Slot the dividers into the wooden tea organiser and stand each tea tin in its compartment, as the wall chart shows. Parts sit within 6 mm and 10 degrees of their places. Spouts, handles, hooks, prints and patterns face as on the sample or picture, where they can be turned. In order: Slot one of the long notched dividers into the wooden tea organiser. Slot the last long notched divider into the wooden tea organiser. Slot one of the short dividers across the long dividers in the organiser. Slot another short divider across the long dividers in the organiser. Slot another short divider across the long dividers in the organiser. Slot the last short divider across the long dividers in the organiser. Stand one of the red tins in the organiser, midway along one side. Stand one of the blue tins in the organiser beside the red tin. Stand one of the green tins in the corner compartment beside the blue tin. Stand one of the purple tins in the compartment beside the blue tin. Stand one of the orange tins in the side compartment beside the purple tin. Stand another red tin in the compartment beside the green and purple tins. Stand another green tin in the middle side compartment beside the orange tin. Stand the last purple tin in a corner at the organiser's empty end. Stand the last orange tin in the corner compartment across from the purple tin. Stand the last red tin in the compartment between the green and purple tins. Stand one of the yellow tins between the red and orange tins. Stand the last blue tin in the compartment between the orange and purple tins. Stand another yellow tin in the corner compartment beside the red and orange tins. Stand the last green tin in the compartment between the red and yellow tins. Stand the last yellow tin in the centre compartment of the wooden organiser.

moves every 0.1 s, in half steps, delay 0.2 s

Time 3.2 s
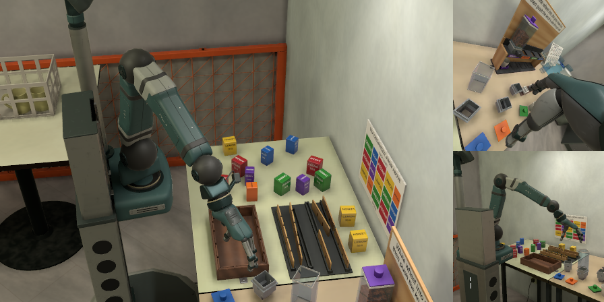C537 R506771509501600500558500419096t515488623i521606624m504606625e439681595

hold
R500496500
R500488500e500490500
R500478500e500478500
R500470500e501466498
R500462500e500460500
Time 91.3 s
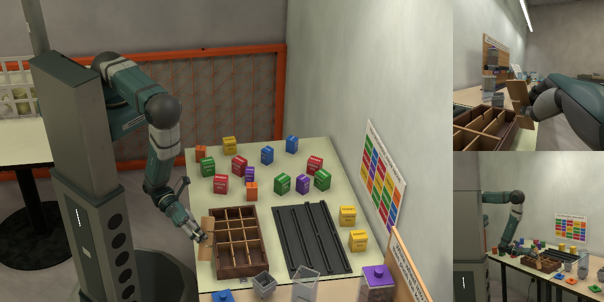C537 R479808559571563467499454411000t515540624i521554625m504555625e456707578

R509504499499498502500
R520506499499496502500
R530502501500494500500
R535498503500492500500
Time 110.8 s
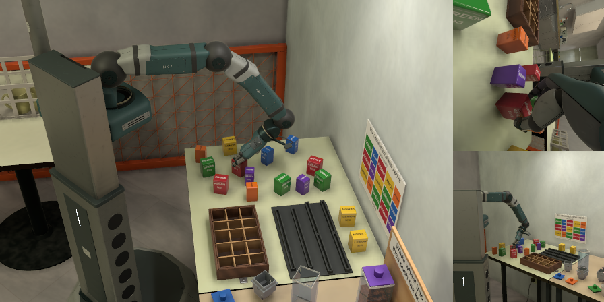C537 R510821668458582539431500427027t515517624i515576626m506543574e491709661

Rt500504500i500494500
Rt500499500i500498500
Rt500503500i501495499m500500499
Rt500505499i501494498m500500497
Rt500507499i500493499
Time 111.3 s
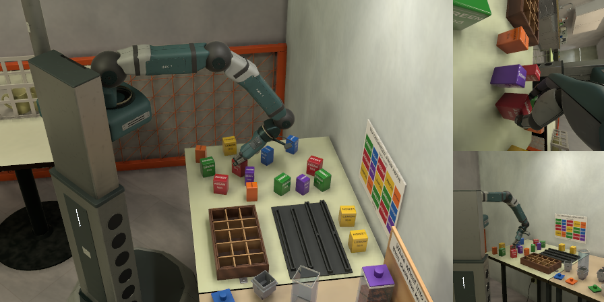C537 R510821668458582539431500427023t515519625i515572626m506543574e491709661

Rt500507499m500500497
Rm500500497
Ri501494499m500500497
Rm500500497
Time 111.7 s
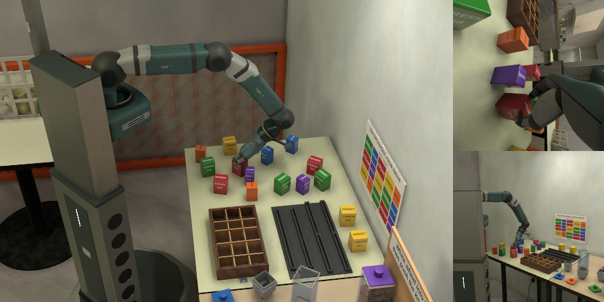C537 R510821668458582539431500427022t515520624i515570626m506543570e491709661

R500494500
R500474500
R501450498
R501424496505498498500
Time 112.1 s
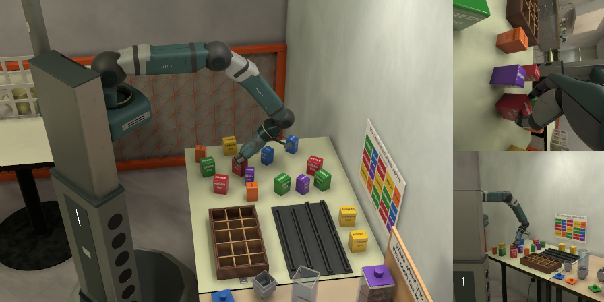C537 R510819668458582539431500427022t515520624i515570626m506543567e491707661

R502412484514494493500
R502424458530486484500
R502446434543478472500
R503472422549468463500
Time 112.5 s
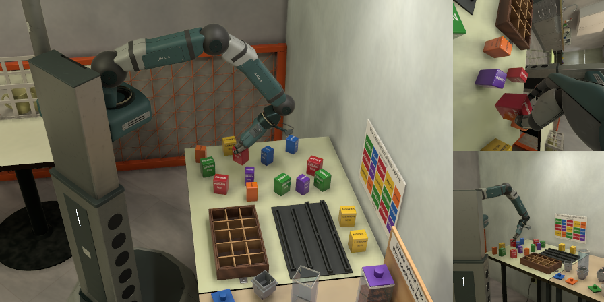C537 R511802664462579547435513425022t515520624i515570626m506543567e488688656

R505490418546462460500
R506498419539456455500
R506500421531452454500
R505500422523448453500
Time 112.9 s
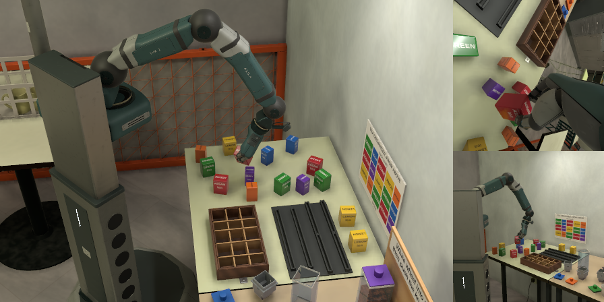C537 R512798646469571563467555423022t515520624i515570626m506543567e482672640

R508498426515444452500
R507498428506442453500
R507496428498440456500
R507496428491438458500
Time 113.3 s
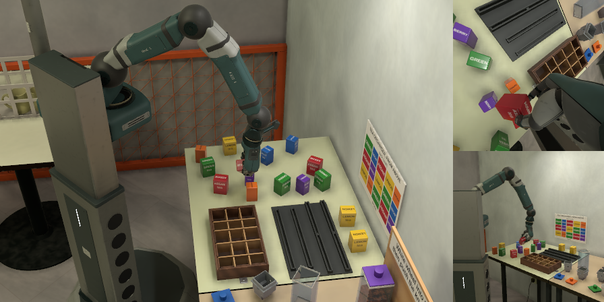C537 R513798629468574559521566428022t515520624i515570626m506543567e476664629

R506496429483438461500
R506496431478438463500
R503496432472440467500t501506499m500501499
R503496432466440472500
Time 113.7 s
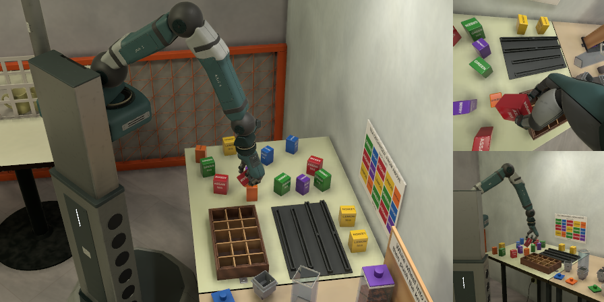C537 R515798612470589534569545443022t515520624i515570626m506543567e470660623

R502498434461442474500
R502500436456444476500
R502500436452446479500
R499502437448450484500
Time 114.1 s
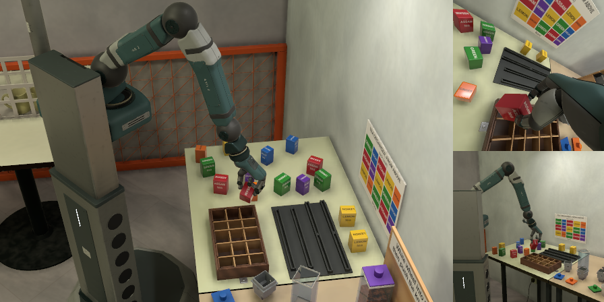C537 R516798597482598496594516471022t516520624i515570626m506544566e467659618

R498504439445454487500
R501510442446458489500
R499518452454468492500
R498528471472482495500
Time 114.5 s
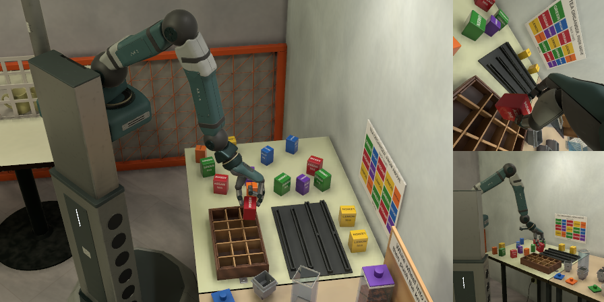C537 R517798582500589455600501503022t516520624i515570626m506544566e469664612

R499532487486492499500
R500524496
R500512500
hold
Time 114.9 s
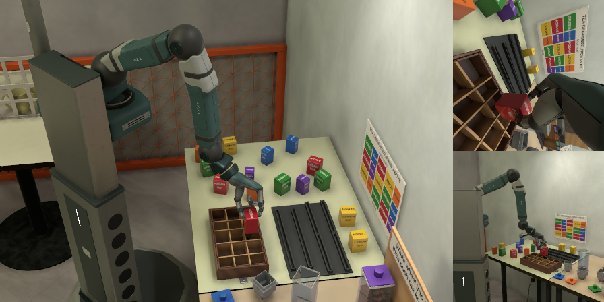C537 R517804578506582443599500511022t516520624i515570626m506544566e472672609

hold
R504512501501500498500
R506524500
R504530500
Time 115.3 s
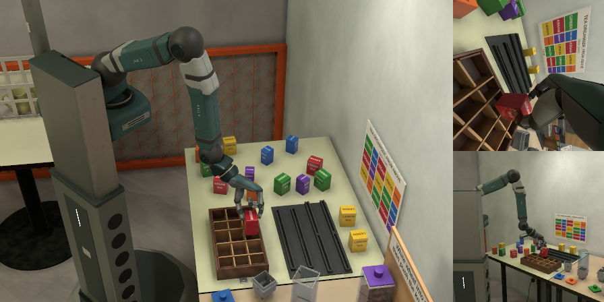C537 R517805578507582443599499511022t516520624i515570626m506544566e472673609

R502526501
R499526502
R500528500
R502530501
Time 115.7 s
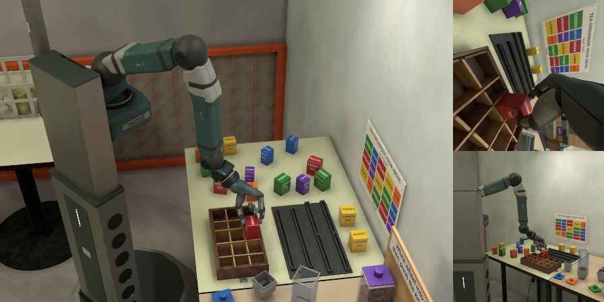C537 R518812578507582443599499511022t516520624i515570626m506544566e475679607

R502530501
R502526501
R502522501
R502512501
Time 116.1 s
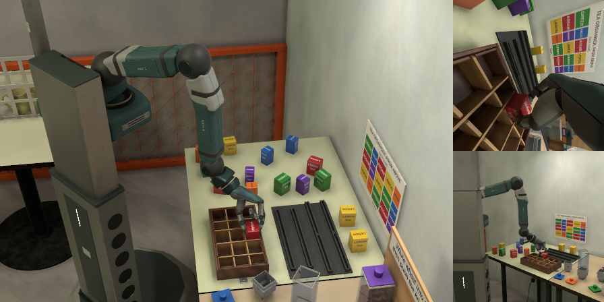C537 R518818578507582443599499511022t516520624i515570626m506544566e477685606

R502504501
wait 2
Rt501505499i500497499
Rt500502500i500499500
Rt500499500i500501500
Rt500497500i500503500
Rt500495500i500505500
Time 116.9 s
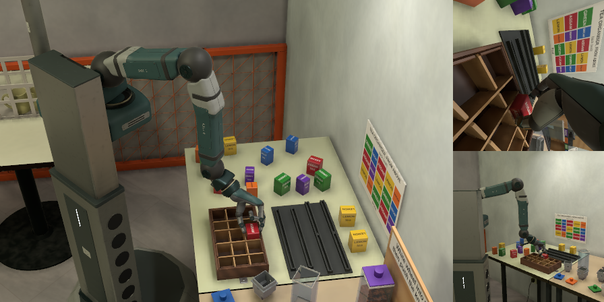C537 R518819578507582443599499511024t515518624i515570626m506544566e477687606

hold
Rt500499500i500505500m500500501
Rt500502500i500503500m500499504
R500496500m500500506
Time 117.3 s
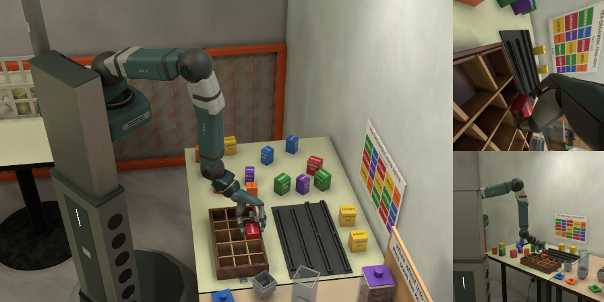C537 R518820578507582443599499511030t514514624i515575626m506544566e477687606

R499480502m500500506
R503464510503500499500t500498500i500502500m500500504
R515462543512504492500
R527470579523506485500m500500501
